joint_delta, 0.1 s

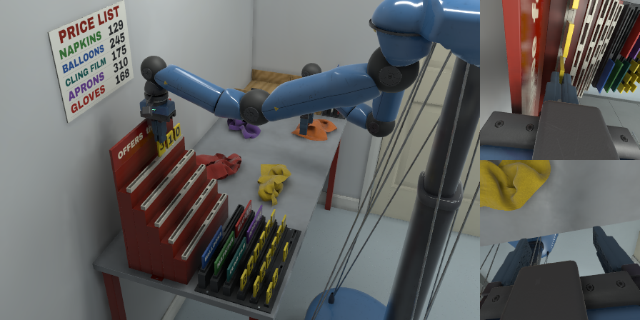R joints 24 -4 118 0 -114 -23, 371 -342 212, 0 0 -100, 0 -100 0, 94. L joints -2 58 50 0 -107 -88, 720 197 376, 0 0 -100, -100 0 0, 5. Torso joints 845. Base. Camera 66 1286 1097, 28 -79 -54, -94 -34 1

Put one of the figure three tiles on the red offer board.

L500499492500508500495 B500500500
